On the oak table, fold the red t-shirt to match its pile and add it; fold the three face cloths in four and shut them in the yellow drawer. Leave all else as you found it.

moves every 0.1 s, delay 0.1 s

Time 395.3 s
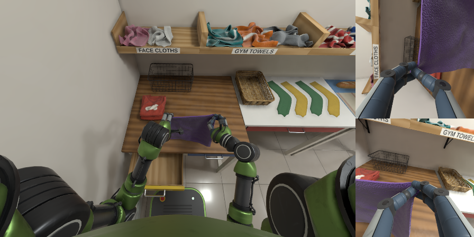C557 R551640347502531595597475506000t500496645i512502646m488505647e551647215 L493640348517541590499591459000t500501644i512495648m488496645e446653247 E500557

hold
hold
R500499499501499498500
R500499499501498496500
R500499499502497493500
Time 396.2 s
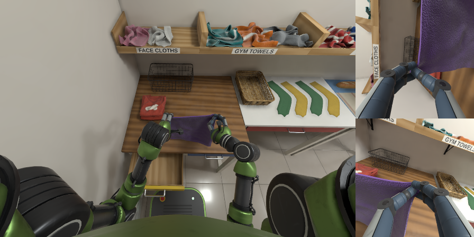C557 R551640347502527596592462509000t500496645i512501646m488505647e551647214 L492640347517541590499591459000t500501644i512495648m488496645e446653247 E500557

R500499500504495485500i500478487 L500498498
R500499500504495485500
R501499500504495486500 L499498498
R501499500504495487500
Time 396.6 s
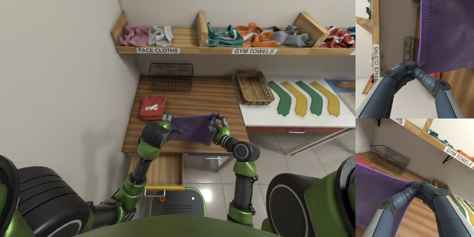C557 R551640347500522598583445512000t500496645i512501646m488505647e551647215 L493640347517541590499591459000t500501644i512495648m488496645e446653247 E500557

R501499500504496488500
R500499500504497490500 L500499498
R500499500503498492500
R500499499
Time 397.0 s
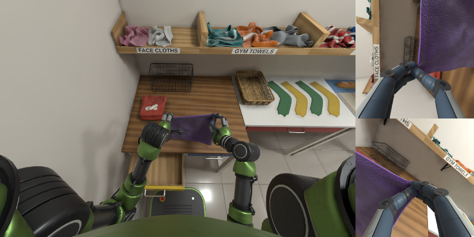C557 R551640347498518598574434513000t500497644i512501646m488505647e551647215 L493639347517541590499591459000t500501644i512495648m488496645e446653247 E500557

hold
hold
hold
hold
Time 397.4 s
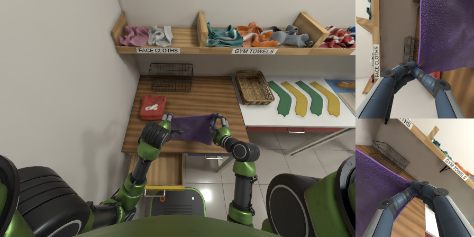C557 R551640347498517599572432513000t500497644i512501646m488505647e552647214 L493639347517541590499591459000t500501644i512495648m488496645e446653247 E500557

hold
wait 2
R500503499499499500500 L499503499
R500508499497499500500 L500508500499500500500
R500515500495498500500 L500515501497500500500
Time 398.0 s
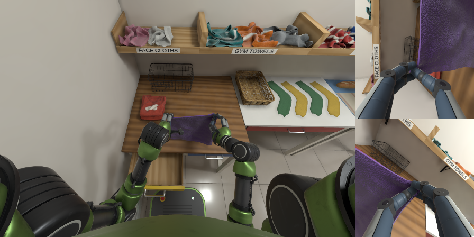C557 R551640347497518598572432514000t500497644i512501646m488505647e552647214 L493640347517541590499591459000t500501644i512495648m488496645e446653247 E500557

R500520500493498500500 L500521502496500500500
R500524501491498501500 L500525504495500500500
R500526502490498501500 L500527505495500500500
R500528506490497501500 L500527509494500500500
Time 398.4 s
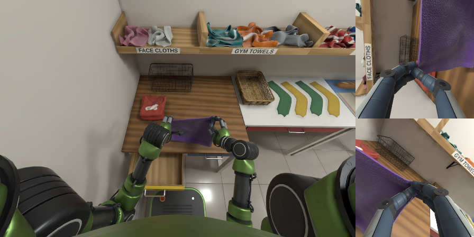C557 R544656344494526596572434522000t500497644i512501646m488505647e545655213 L486655344516545588499589454000t500501644i512495648m488496645e438661241 E500557

R500528509490497501500 L500528512494500500500
R500526513491497500500 L500526515494500500500
R500524515491497500500 L500525517494501500500
R501523517492497500500 L500523518494501500500
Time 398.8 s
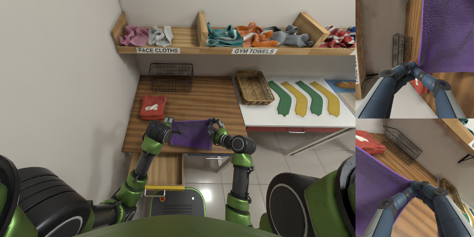C557 R544666347491537592572438532000t500497644i512501646m488505647e546657219 L486665348516551584499585448000t500501644i512495648m488496645e439661243 E500557

R501521518493496499500 L500521519494500500500
R501520519494496498500 L500520521494500500500
R500518521495496498500 L500518523494500500500
R500518523495496498500 L500518524494500500500
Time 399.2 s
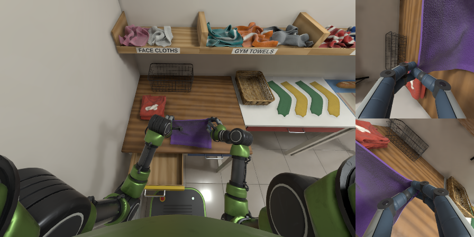C557 R551666358487545589570440540000t500497644i512501646m488505647e554651232 L493665360517557580499581442000t500501644i512495648m488496645e449653253 E500557

R500517524495495498500 L500517525494500500500
R501516524494495498500 L500516526494500501500
R501515524494495498500 L500515526494500500500
R501515524495495498500 L500514526495500500500
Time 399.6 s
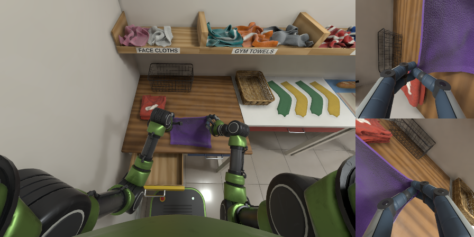C557 R551672366483551585566442548000t500497644i512501646m488505647e556653243 L493672369517563576498577436000t500501644i512495648m488496645e452652261 E500557

R501514524497494498500 L500514526495500500500m500507497
R500514524497494497500 L500514526495500500500
R500513525497494497500 L500513526495500500500
R500513526497494497500 L500513527495500500500
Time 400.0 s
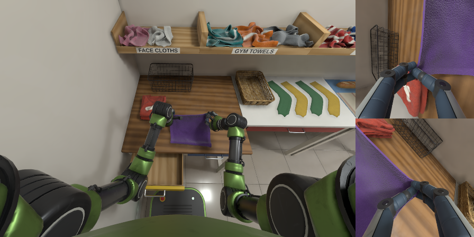C557 R552678375479555581561442555000t500497644i512501646m488505647e559653254 L493677378517568571498573431000t500501644i512495648m488497645e455650271 E500557

R501512525498493498500 L500512527495500500500
R501511524498494498500 L500511526495500500500
R501509521498494498500 L500509524496500500500
R500507517498496498500 L500506519497500500500
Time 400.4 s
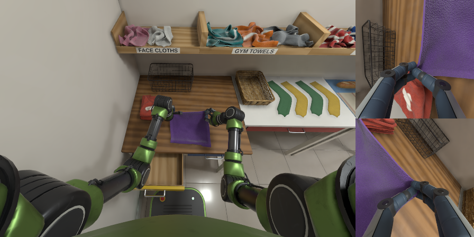C557 R552682384474558578555443561000t500497644i512501646m488505647e561651266 L494682388517572567498568427000t500501644i512495648m488497645e458646281 E500557

R500505513499497498500 L500504513498500500500
R499502507499498499500 L500502507
L499501502499500500500
hold
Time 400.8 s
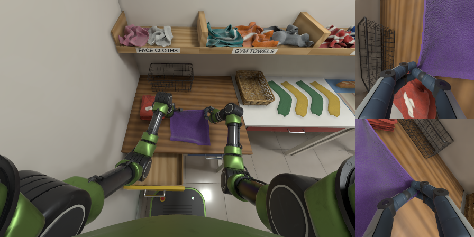C557 R552684388472559576552443564000t500497644i512501646m488505647e562649272 L494684392517574565498566425000t500501644i512495648m488497645e459643287 E500557

R500499499 L499499499
hold
R500499500 L500499500
R500500502 L500499502
R500500505 L500500505
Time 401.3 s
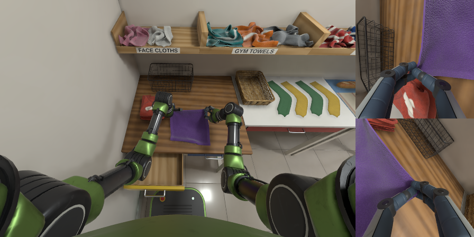C557 R552684389472560575552443564000t500497644i512501646m488505647e562649273 L494684393517575565498566425000t500501644i512495648m488497645e459643288 E500557

R500500510 L500500509
R500500513 L500501513
R500500517 L500501516
R500501519 L500501519
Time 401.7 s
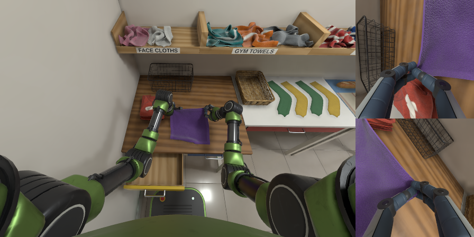C557 R552685393472559575552443564000t500497644i512501646m488505647e562648276 L494684397517575565498566425000t500501644i512495648m488497645e460641291 E500557

R500501520 L500501519
R501501520 L501500519
R501500518 L501500517
R500500516 L500500516
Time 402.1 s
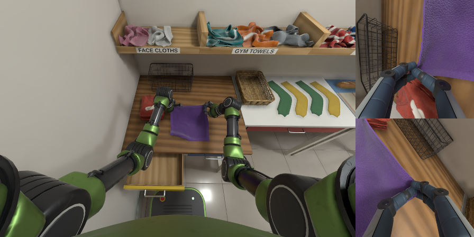C557 R553685400472560575552443564000t500497644i512501646m488505647e563645283 L494685403517575565498566425000t500501644i512495648m488497645e461638297 E500557

R500500513 L500500513
R500500510 L500500509
L500499505
hold
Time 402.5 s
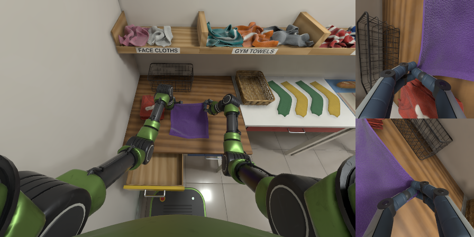C557 R553686405472560575551443564000t500497644i512501646m488505647e564643288 L495685408517575565498566425000t500501644i512495648m488497645e462634301 E500557

hold
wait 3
R499499500
hold
hold
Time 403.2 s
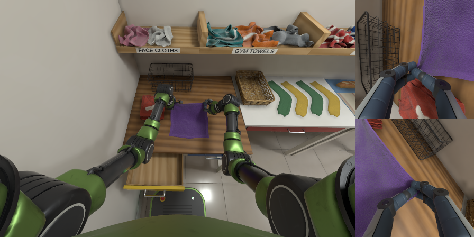C557 R553686405472560575552443564000t500497644i512501646m488505647e564643288 L495685408517574565498566425000t500501644i512495648m488497645e462634302 E500557

hold
R499497494500498499500 L499498495
R499496489500497498500 L499497490
R499495483500495496500 L499495483
R499494478500493494500 L498495478
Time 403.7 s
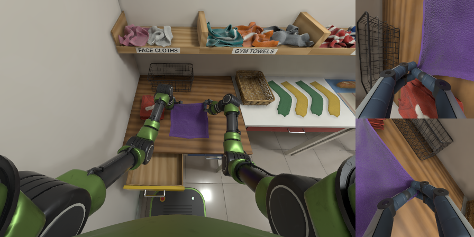C557 R552685404471560575550443565000t500497644i512501646m488505647e564643287 L494685407517574565498566425000t500501644i512495648m488497645e462635301 E500557

R499495473499491493500 L498495473
R498496471499490493500 L498496471
R499498470499490493500 L498497470
R499498470499490492500 L498499470
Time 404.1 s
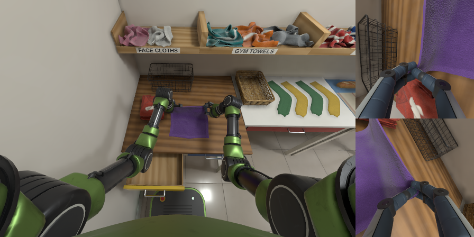C557 R552684395469563572539440570000t500497644i512501646m488505647e563646282 L494684399517574565498566425000t500501644i512495648m488497645e460640293 E500557

R499500470500489492500 L499501469
R499502470500488492500 L499504469501500500500
R499506470501488492500 L499506469
R499509470501488492500 L499509470
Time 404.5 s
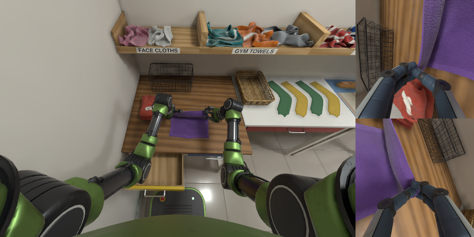C557 R552684385466566567524437574000t500497644i512501646m488505647e562648276 L494684388517574565498566425000t500501644i512495648m488497645e458645284 E500557

R499511470501488491500 L499511470501500500500
R499512471501488491500 L499512471
R499513472501489492500 L499513472501500500500
R499514473501490493500 L499514473501500500500
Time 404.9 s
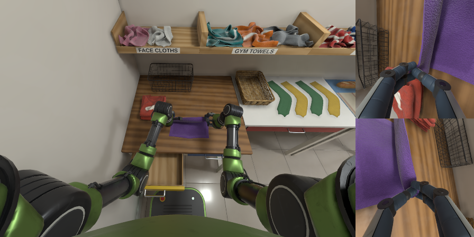C557 R552688375463569563506435575000t500497644i512501646m488505647e560650268 L493688378517573566498567426000t500501644i512495648m488497645e456649274 E500557

R500516474501491493500 L499517473
R500517474501491493500 L499518474501500500500
R499518475501491493500 L499519475
R499519476501492493500 L500519476
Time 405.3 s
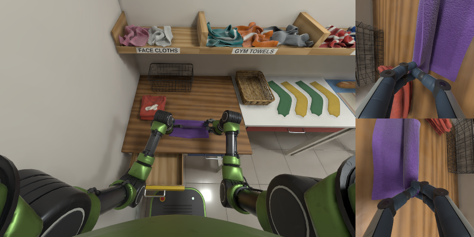C557 R552694366462571559492434574000t500497644i512501646m488505647e559652261 L493694369516573566498568426000t500501644i512495648m488497645e453651265 E500557

R499519479501492493500 L500519478
R500517482500493494500 L499518481
R500514485500494495500 L499515485
R499511489500495497500 L499511489
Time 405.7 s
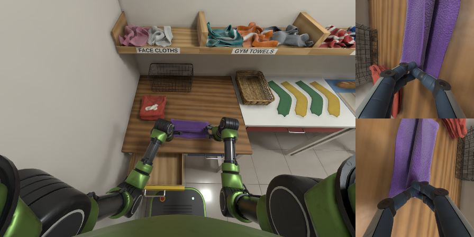C557 R551701358462574556479434573000t500497644i512501646m488505647e558653254 L493700362516573567498568427000t500501644i512495648m488497645e451652258 E500557

R499507493500497498500 L500507493
hold
hold
R500499499
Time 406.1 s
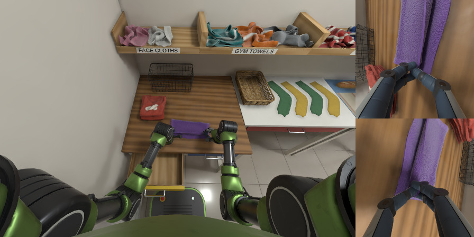C557 R551704355462575554474435572000t500497644i512501646m488505647e558653252 L493704359516573567498568427000t500501644i512495648m488497645e450652255 E500557

hold
R500498500
R500495503501499500500 L500498500
R500491508501498499500 L500497501
R500487513502497499500 L500496501
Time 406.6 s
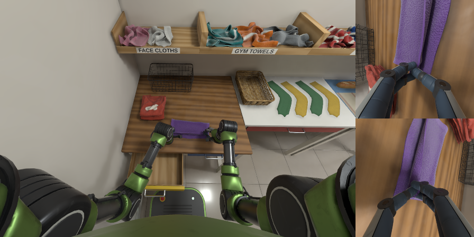C557 R551703356462575554474435571000t500497644i512501646m488505647e558653252 L493703359516573567498568427000t500501644i512495648m488497645e450652255 E500557

R500484517502496499500 L499495502
R500483518502495499500 L499495502
R500483519502494498500 L500496502
R500486515503494498500 L500497501
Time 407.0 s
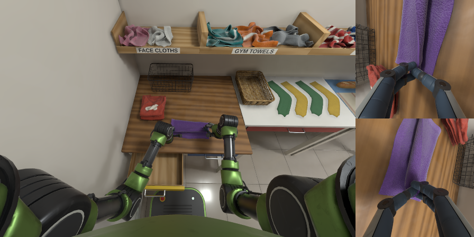C557 R551698362460574554470434569000t500497644i512501646m488505647e558652258 L493702360516573567498568427000t500501644i512495648m488497645e450652256 E500557

R500489512503494498500
R500494507503493498500
R500497503503492498500
R500502499502490497500 L499501499
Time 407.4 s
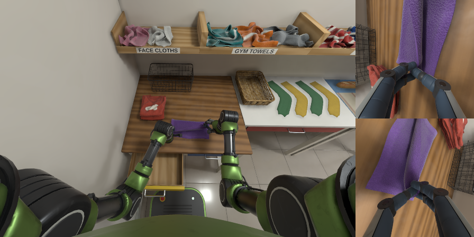C557 R551694366458573553463432564000t500497644i512501646m488505647e559652262 L493702360516573567498568427000t500501644i512495648m488497645e450652256 E500557

R500505496502488496500 L499502498
R500510492502486496500 L500504496
R499515489503485496500 L500506495
R499518485502486497500 L500507494
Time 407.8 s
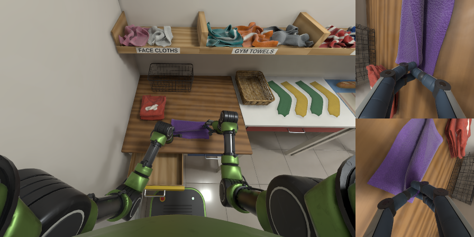C557 R551697365453574548451433556000t500498644i512501646m488505647e559652262 L493703360516573567498568427000t500501644i512495648m488497645e450652256 E500557

R499519485502488497500 L499507495
R500517486502491497500 L499506495
R500514488502493498500 L500504496
R500508492 L500502497
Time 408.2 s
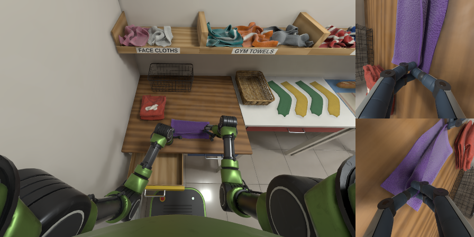C557 R551704360449575543442433546000t500498644i512501646m488505647e559652259 L493705358516573567498568427000t500501644i512495648m488497645e450653255 E500557

R500503496500498499500
hold
hold
hold
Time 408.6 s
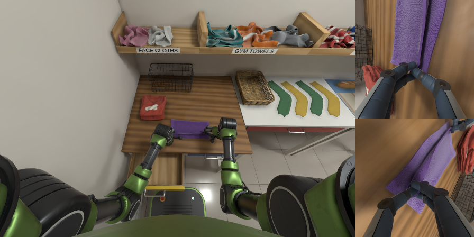C557 R551705359449575542440434545000t500498644i512501646m488505647e558652257 L493706358516573567498568427000t500501644i512495648m488497645e450653254 E500557

R499498499t500524484i500482489m500479488 L500498499t500491495i500512494m500505498
R499496498t500508494i500496496m500493495 L500496498t500502498i500501496m500497500
R500495497t500489500i500512500m500508499 L500494498t500514501i500490498m500488502
R501495496t500482502i500518501m500514500 L499494497t500518502i500486499m500485502
Rt500480503i500519502m500516501 Li500486501
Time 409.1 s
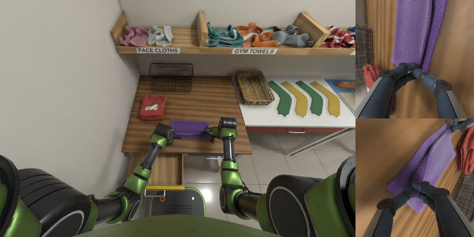C557 R551704358449575542440434545000t500497643i512503645m488505646e558652257 L493705358516573567498568427000t500504643i512495646m488494645e449653254 E500557

Rt500484502i500516501m500512501 Lt500509501
Rt500495501i500506501m500505501 L500499499
Rt500501500i500500501m500501500
Ri500497500m500498500
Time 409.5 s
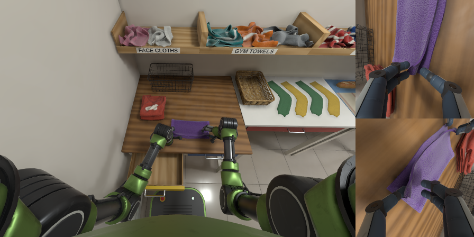C557 R551704358449575542440434545027t500477645i512522646m488521647e558652257 L493704357516573567498568427021t500520646i512481647m488482647e449653254 E500557

hold
hold
R501499494 L500499494
R502499488 L499498488
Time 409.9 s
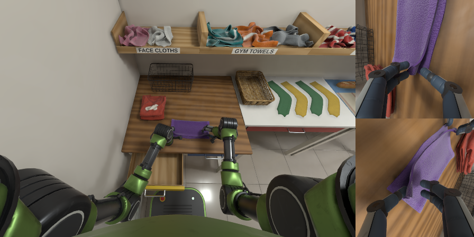C557 R551704358449575542440434545022t500480645i512519647m488519647e558652257 L493704357516573567498568427022t500520646i512481647m488481647e449653254 E500557

R504498482 L499497482
R506495479 L499495479
R508490478 L499490478
R510483480 L500484480
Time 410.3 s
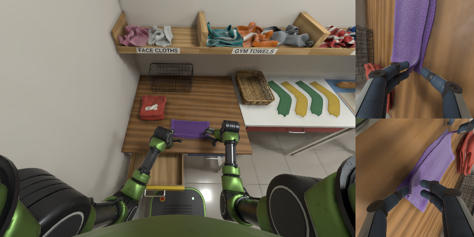C557 R553703352449575542440434545022t500480645i512519647m488519647e558653252 L493703351516573567498568427022t500520646i512481647m488481647e448653250 E500557

R510477484 L500479484
R510474488500501501500 L500476488
R509476492500506503500 L500478491499496497500
R509480496500512505500 L501480494498493495500
